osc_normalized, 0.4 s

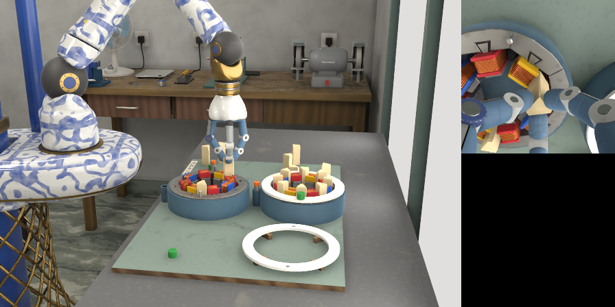R 455 -123 117, 0 -3 -100, 89 -46 1, 11, tips 0 -13 146, 12 7 146, -11 7 146. Base. Camera 421 -1359 528, 3 95 -31, 100 -4 -1

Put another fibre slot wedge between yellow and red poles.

[-0.001, -0.002, -0.062, 0.000, 0.000, 0.000, 1.00, 0.000, 0.000, 0.000, 0.000, 0.000, 0.000, 0.000, 0.000, 0.000, 0.000, 0.000, 0.000]
